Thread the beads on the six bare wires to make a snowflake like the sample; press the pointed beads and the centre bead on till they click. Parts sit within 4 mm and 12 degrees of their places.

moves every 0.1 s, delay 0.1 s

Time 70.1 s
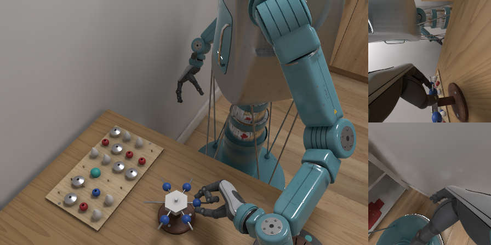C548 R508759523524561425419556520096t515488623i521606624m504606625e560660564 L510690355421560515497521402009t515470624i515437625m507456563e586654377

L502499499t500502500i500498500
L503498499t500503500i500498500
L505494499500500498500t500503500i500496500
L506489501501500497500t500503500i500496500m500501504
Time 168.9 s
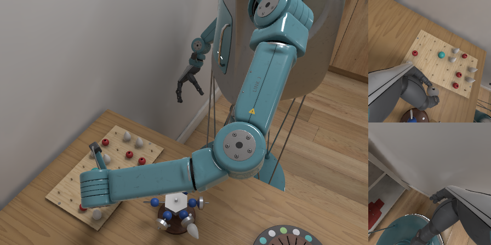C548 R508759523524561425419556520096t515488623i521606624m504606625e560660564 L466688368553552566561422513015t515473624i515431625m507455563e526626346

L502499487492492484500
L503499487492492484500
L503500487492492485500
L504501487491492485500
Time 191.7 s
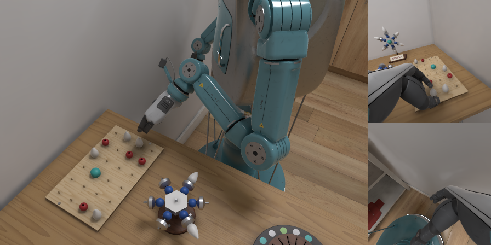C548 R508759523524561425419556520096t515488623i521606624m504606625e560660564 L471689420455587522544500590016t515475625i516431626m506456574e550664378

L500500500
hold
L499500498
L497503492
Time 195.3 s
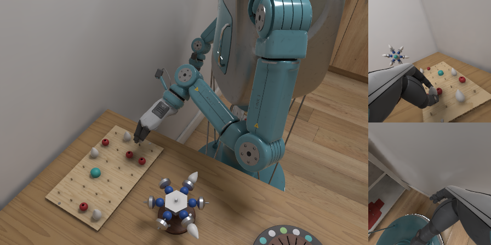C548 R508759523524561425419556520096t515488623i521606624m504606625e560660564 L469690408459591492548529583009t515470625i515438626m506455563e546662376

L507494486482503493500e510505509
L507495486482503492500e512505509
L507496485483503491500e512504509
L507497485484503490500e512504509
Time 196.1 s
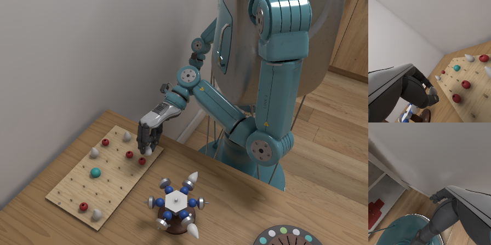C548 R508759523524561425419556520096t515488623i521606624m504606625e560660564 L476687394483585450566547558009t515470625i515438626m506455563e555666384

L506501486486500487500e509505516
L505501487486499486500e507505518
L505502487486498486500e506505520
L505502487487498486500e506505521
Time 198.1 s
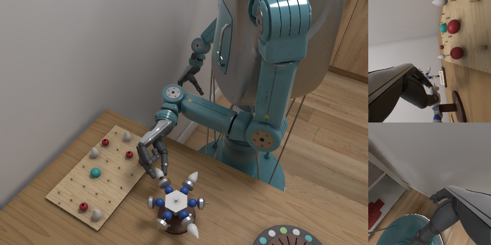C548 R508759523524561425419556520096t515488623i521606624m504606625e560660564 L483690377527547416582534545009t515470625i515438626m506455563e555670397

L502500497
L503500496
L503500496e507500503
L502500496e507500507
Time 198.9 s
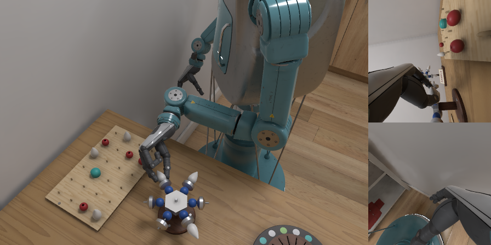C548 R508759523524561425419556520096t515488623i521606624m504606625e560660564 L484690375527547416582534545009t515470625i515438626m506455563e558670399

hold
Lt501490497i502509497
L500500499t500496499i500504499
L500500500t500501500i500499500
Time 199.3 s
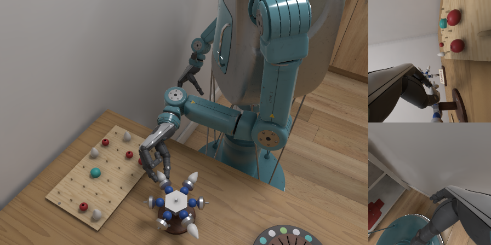C548 R508759523524561425419556520096t515488623i521606624m504606625e560660564 L484690375527547416582534545009t515470624i515438626m506455563e559670399

L499500502t500501500
L498500505t500502500i500498500
L497499505t500502500i500498500
L498499503t500504500i500496500
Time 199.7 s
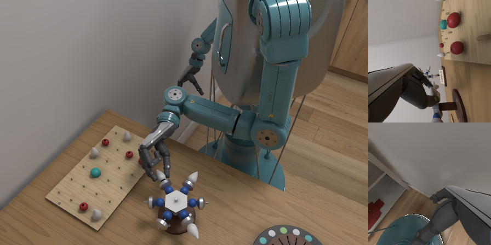C548 R508759523524561425419556520096t515488623i521606624m504606625e560660564 L484690376527547416582534545013t515472625i515435626m506455563e558670399

Lt500502500m500500502
Lt500501500m500501505
Lm500501506
Lt500495500i500505500m500501510
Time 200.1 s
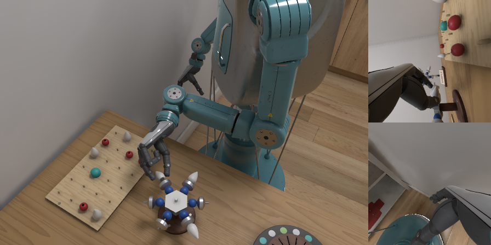C548 R508759523524561425419556520096t515488623i521606624m504606625e560660564 L483689377527547416582534545016t515475625i515432626m506456567e558670400

Lt500493500i500507500
L501500499i500507500
Lt501495500i501508500
L501500499t500495500i501508500
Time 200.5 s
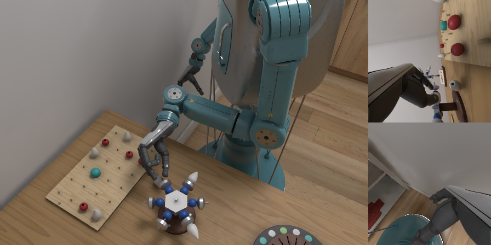C548 R508759523524561425419556520096t515488623i521606624m504606625e560660564 L484689376527547416582534545006t515468625i515439626m506456574e558670400

L501500498t500495500i501508500
L501501497t500495500i501508499
L502501495t500495500
L503501493t500495500
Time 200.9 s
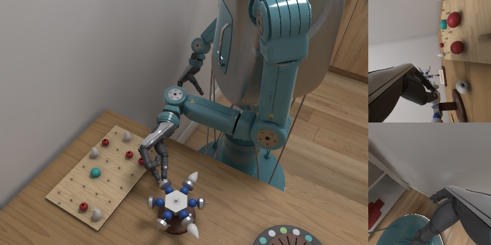C548 R508759523524561425419556520096t515488623i521606624m504606625e560660564 L484690375527547416582534545000t515463625i517448626m506456574e559670399

L504501492t500494500
L505501491t501484494i503516494m500500499
L504501493t503469484i506532483m500500497
L501500498t504463478i507538476
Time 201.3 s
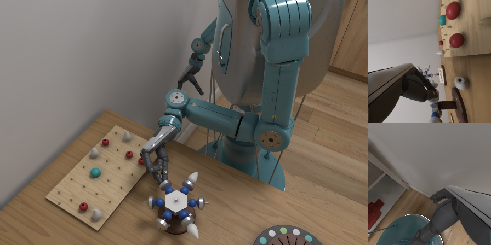C548 R508759523524561425419556520096t515488623i521606624m504606625e560660564 L486691373527547416582534545000t517459624i521453625m506456573e560669397

L498497505t504462476i505537474m500500497
L495494510m500500497
L494493509t510460476i507532475m500500497
L494498504t509488496i499496502m500500497
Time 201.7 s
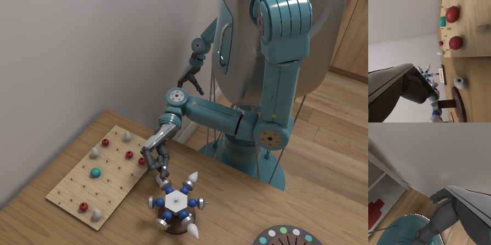C548 R508759524524561425419556520096t515488623i521606624m504606625e560660564 L485689376527547416582535545000t509443616i522474613m506455569e559670399

Lt509483492i501505496m500500497
Lt509487494i500500501m500500497
Lt511476485i503512490
Lt507495498i499496503m500501498
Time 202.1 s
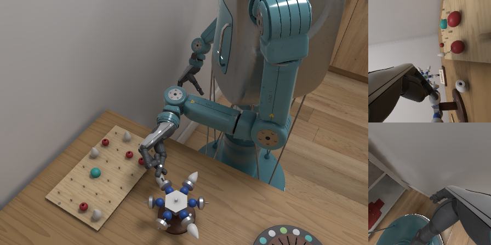C548 R508759523524561425419556520096t515488623i521606624m504606625e560660564 L484689376527547416582534545000t510442616i521472615m506453569e558670399

Lt508486493i502508494
Lt508485491i503508494m500500497
Lt507490494i503504497
Lt505498499i501497502
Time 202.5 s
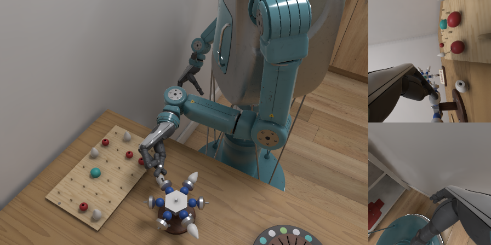C548 R508759523524561425419556520096t515488623i521606624m504606625e560660564 L484689376527547416582534545000t510440615i521472615m506451568e558670399

Lt504507502i500489506m500500497
Lt503513505i499482509
Lt503516506i500480510m500500498
L499500501m500503500
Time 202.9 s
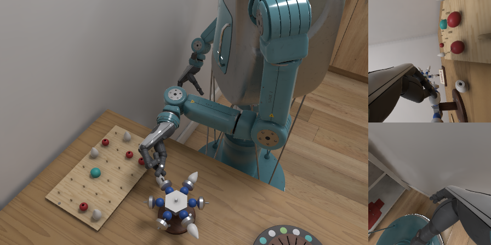C548 R508759523524561425419556520096t515488623i521606624m504606625e560660564 L484689376527547416582534545000t510448618i520460621m506451565e558670399

L499500502t502510503m500504501
L498500503t502516503i500489504m500505509
L499500503t502513503
hold
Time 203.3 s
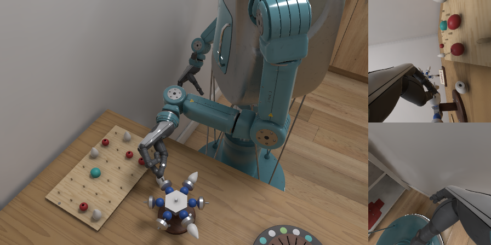C548 R508759523524561425419556520096t515488623i521606624m504606625e560660564 L483689377527547416582534545000t511462621i520449626m506457572e558670400

L500500500t501505501
Lt501502501i499500500
Li498501499
Lt502500501i499499500
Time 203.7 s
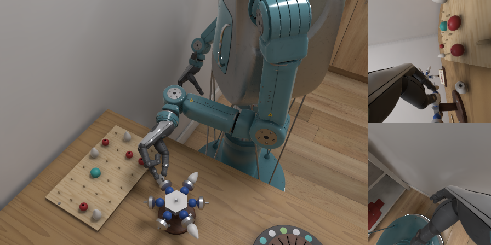C548 R508759523524561425419556520096t515488623i521606624m504606625e560660564 L483689377527547416582534545000t512466623i520446627m506457574e558670400

L499497504501500501500t502505501i499489500
L497494510502501501500t502510501i498483500
L497493510506502501500
L499494505511503501500i497491499
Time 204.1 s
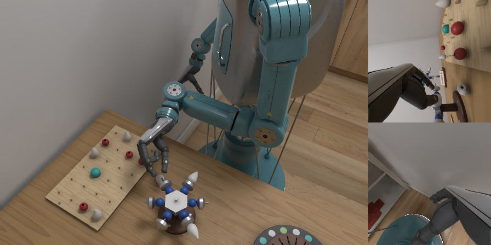C548 R508759523524561425419556520096t515488623i521606624m504606625e560660564 L482688380525551418582533546013t514473624i517434626m506457574e557670402

L501496502514505502500t501502500i498498499
L501497502516506503500e511498492
L501499502518506503500
L501499502519506502500
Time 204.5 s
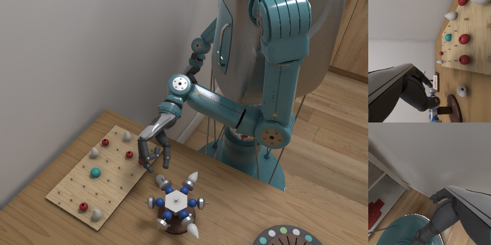C548 R508759523524561425419556520096t515488623i521606624m504606625e560660564 L483687381517570430585525546017t515475624i516432625m506457574e562669399

L501500502518506502500
L501501501518506503500
L502502500518506503500
L502502499518506503500
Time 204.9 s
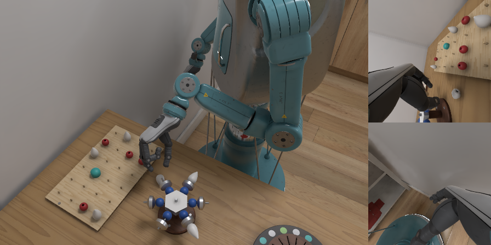C548 R508759523524561425419556520096t515488623i521606624m504606625e560660564 L483688382510585448588517544017t515475624i516432625m506457574e566668397

L501503499518506503500
L501504499518506503500e511493484
L501503499518506502500
L501503498519506502500
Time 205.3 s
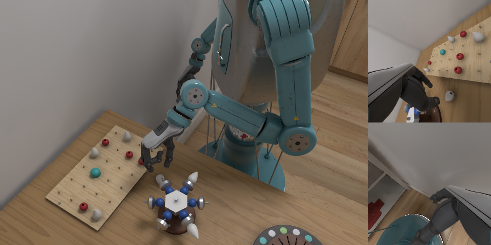C548 R508759523524561425419556520096t515488623i521606624m504606625e560660564 L483690383503596472591509540017t515475624i516432625m506457574e572666392

L500504498519506503500
L500504498518505503500
L501504498516505502500
L501503499513504502500
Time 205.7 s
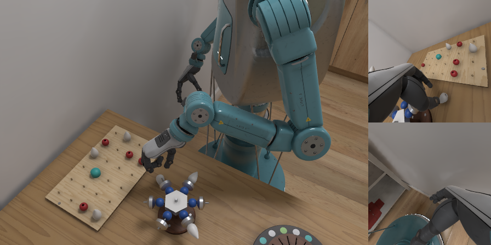C548 R508759523524561425419556520096t515488623i521606624m504606625e561660564 L483692383498600501595501532017t515475624i516432625m506457574e577662384

L501502499509503502500
hold
hold
hold
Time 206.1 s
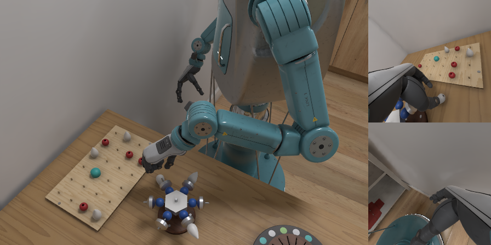C548 R508759523524561425419556520096t515488623i521606624m504606625e561660564 L483692383497600509595500530017t515475624i516432625m506457574e579660382

hold
hold
hold
hold
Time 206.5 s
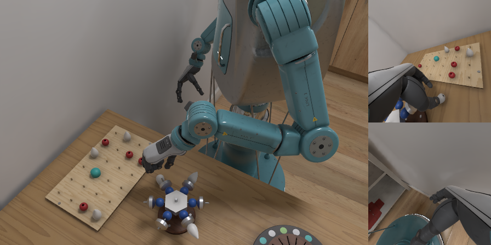C548 R508759523524561425419556520096t515488623i521606624m504606625e561660564 L483692383497600509595500530017t515475624i516432625m506457574e579660382

hold
hold
hold
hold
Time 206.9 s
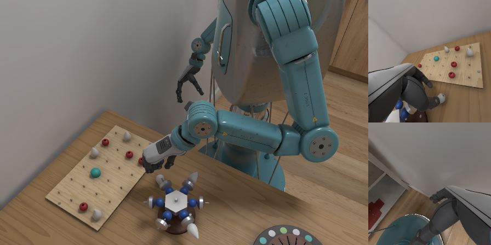C548 R508759523524561425419556520096t515488623i521606624m504606625e561660564 L483692383497600509595500530017t515475624i516432625m506457574e579660382

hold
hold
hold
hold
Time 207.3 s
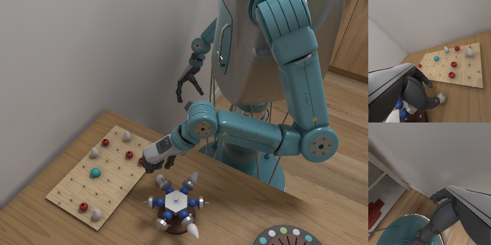C548 R508759523524561425419556520096t515488623i521606624m504606625e561660564 L483692383497600509595500530017t515475624i516432625m506457574e579660382

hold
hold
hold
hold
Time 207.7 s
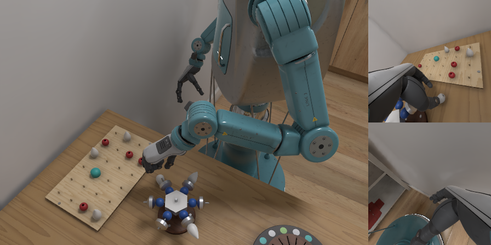C548 R508759523524561425419556520096t515488623i521606624m504606625e561660564 L483692383497600509595500530017t515475624i516432625m506457574e579660382

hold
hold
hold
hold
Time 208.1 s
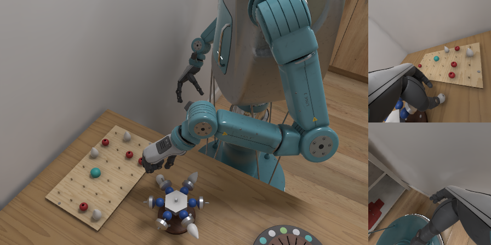C548 R508759523524561425419556520096t515488623i521606624m504606625e561660564 L483692383497600509595500530017t515475624i516432625m506457574e579660382

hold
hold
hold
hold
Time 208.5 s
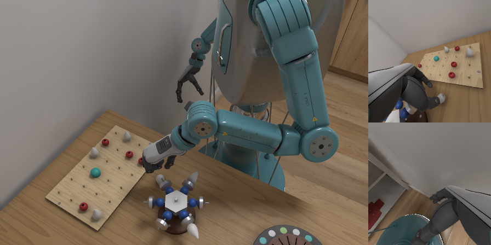C548 R508759523524561425419556520096t515488623i521606624m504606625e561660564 L483692383497600509595500530017t515475624i516432625m506457574e579660382

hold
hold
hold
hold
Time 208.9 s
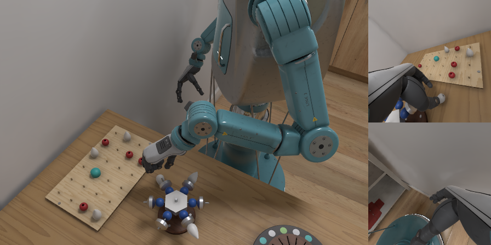C548 R508759523524561425419556520096t515488623i521606624m504606625e561660564 L483692383497600509595500530017t515475624i516432625m506457574e579660382

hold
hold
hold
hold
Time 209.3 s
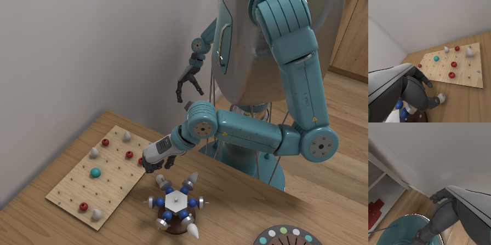C548 R508759523524561425419556520096t515488623i521606624m504606625e561660564 L483692383497600509595500530017t515475624i516432625m506457574e579660382

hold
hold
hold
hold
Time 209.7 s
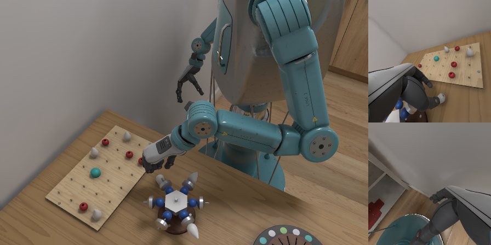C548 R508759523524561425419556520096t515488623i521606624m504606625e561660564 L483692383497600509595500530017t515475624i516432625m506457574e579660382

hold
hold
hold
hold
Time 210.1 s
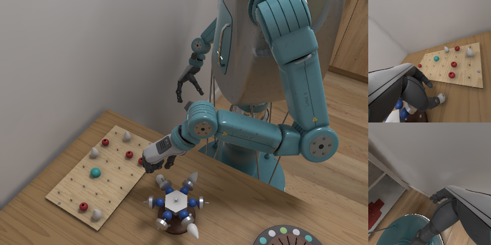C548 R508759523524561425419556520096t515488623i521606624m504606625e561660564 L483692383497600509595500530017t515475624i516432625m506457574e579660382

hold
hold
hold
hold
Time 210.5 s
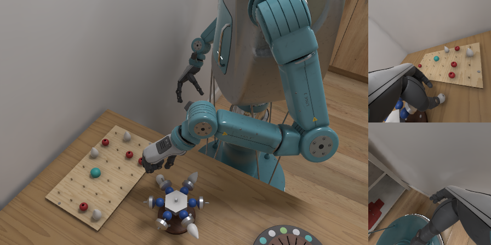C548 R508759523524561425419556520096t515488623i521606624m504606625e561660564 L483692383497600509595500530017t515475624i516432625m506457574e579660382

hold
L501506498
L501513497500499499500
L501517497
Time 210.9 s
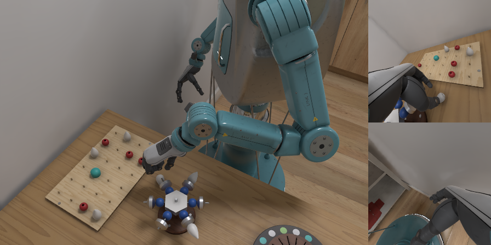C548 R508759523524561425419556520096t515488623i521606624m504606625e561660564 L483694382497600509595500530017t515475624i516432625m506457574e579660382

L500518499500499500500
L501517500
L500515500
L500513500
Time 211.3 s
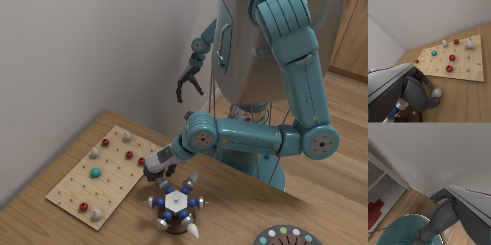C548 R508759523524561425419556520096t515488623i521606624m504606625e561660564 L484702382498600509595500531017t515475624i516432625m506457574e580661385

L500511500
hold
hold
L500500500
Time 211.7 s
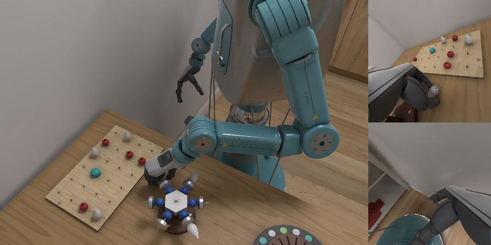C548 R508759523524561425419556520096t515488623i521606624m504606625e561660564 L484705382497600509595500531017t515475624i516432625m506457574e581661385

hold
Lt500499500i500501500
Lt500496500i500503500
hold
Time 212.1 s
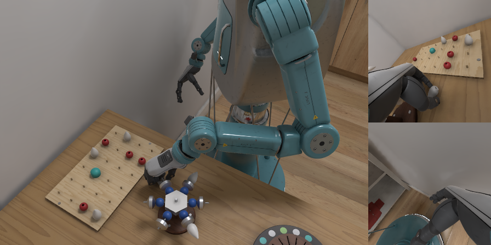C548 R508759523524561425419556520096t515488623i521606624m504606625e561660564 L484705382497600509595500531015t515475624i516432625m506457574e581661385

Li500503500
Lt500497500i500504500
hold
Lt500497500i500504500
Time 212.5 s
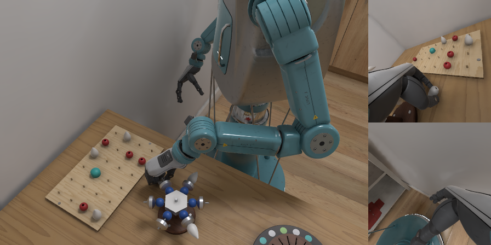C548 R508759523524561425419556520096t515488623i521606624m504606625e561660564 L484705382497600509595500531010t515471624i516436625m506457574e581661385

Lt500499500i500502500
Lt500495498i500505498m500500498
Lt501491498i501509497m500500497
Lm500500497
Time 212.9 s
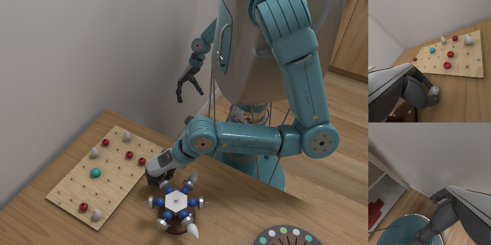C548 R508759523524561425419556520096t515488623i521606624m504606625e561660564 L484705382497600509595500531009t515471624i515437625m506457573e581661385

L500499500t500490498m500500497
L500497500i501509498m500500497
L499495500m500500497
L499492500t501491498m500500497
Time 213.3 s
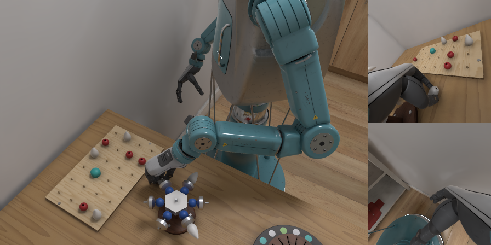C548 R508759523524561425419556520096t515488623i521606624m504606625e561660564 L484704382498600509595500531008t515470624i515437625m506456570e581661385

L500489500500499499500t501494498i501506498m500500497
L500486499501498498500t501496499i500503499m500500497
L500482498503495496500m500499498
L502479498506492493500
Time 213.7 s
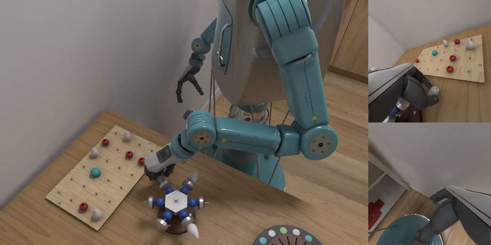C548 R508759523524561425419556520096t515488623i521606624m504606625e561660564 L484698382500599511594496535009t515471624i515437625m506456566e578661384

L504475497507489491500m500500501
L506473494508487490500
L509473491508487490500t501495499i501505499
L513473489508486490500t501494499i501506499m500500499
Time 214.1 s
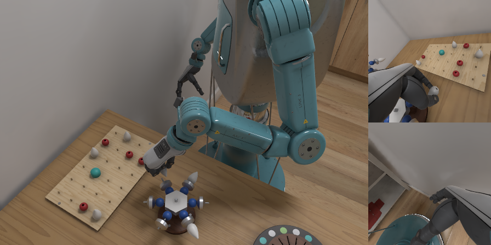C548 R508759523524561425419556520096t515488623i521606624m504606625e561660564 L486688380509597521586481548009t515471624i515437625m506456566e572663382

L517477487507486490500t501493498i501507498m500499498e487497487
L520482485507486490500t501492498i501508498e497490479
L523487482506485490500t501491497i501509497m500499498e506484474
L526490480506484490500t501492498i501507498e513482474
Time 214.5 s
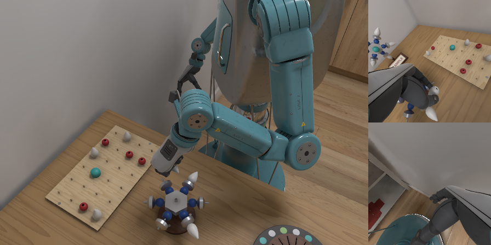C548 R508759523524561425419556520096t515488623i521606624m504606625e560660564 L495678374517592535568463563009t515470624i515437625m506455564e567659373

L527494480505484491500t501496499i501503499e518481477
L528497480505485491500m500500501e521479479
L528500480504485490500m500501502e522478482
L528502479503485490500e522477485
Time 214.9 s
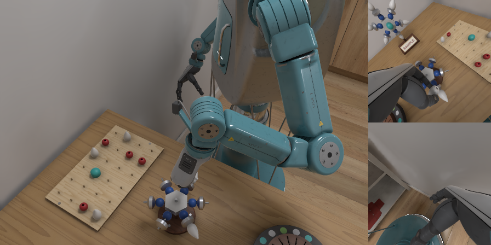C548 R508759523524561425419556520096t515488623i521606624m504606625e560660564 L507676365520586547546450573009t516470624i516437625m506455564e576651364

L527506479502484490500t500497499i500504499m500501502e522476487
L525511480502484490500e520476487
L521518482502485490500e515477487
L517523485501486490500e508479487
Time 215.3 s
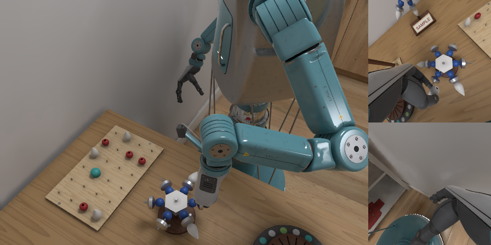C548 R508759523524561425419556520096t515488623i521606624m504606625e560660564 L517680358521582553523443579009t515470624i515437625m506456566e583643360

L510524490500488490500e501482486
L504521494499491492500e495486486
L500513497499495496500t500495499i501505499e495492491
L500505499500498499500t500496500i501504500e498497497
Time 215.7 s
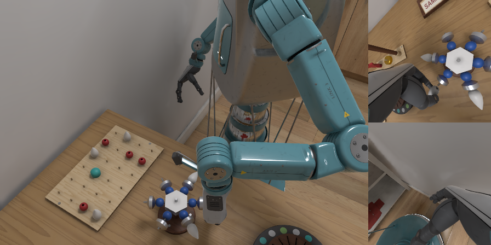C548 R508759523524561425419556520096t515488623i521606624m504606625e560660564 L520689354522579557503441581009t515470624i515437625m506456566e584635354

hold
Li500504499
Lt500495499i500505499
L499500500500499499500
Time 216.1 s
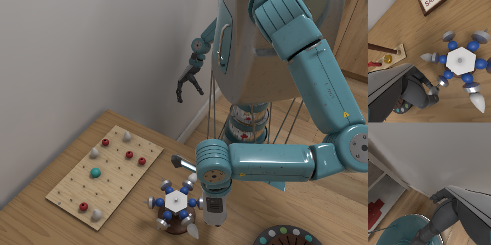C548 R508759523524561425419556520096t515488623i521606624m504606625e560660564 L520689354522579557502441581009t515470624i516437625m506456566e583634354

L499500500500496496500e494495493
L499500500500494494500
L499500499500494494500e490492490
L499500499500495495500e491490490
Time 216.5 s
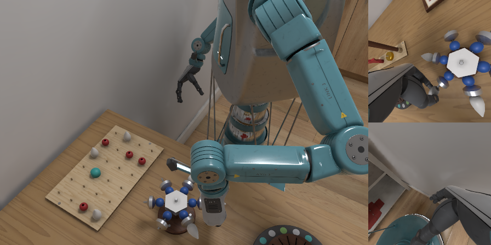C548 R508759523524561425419556520096t515488623i521606624m504606625e560660564 L520689354523578559492441581009t515470624i515437626m506456566e580632350

L498500500e494490491
L497500500e496491493
L497499500e497492494
L497499500e497493495
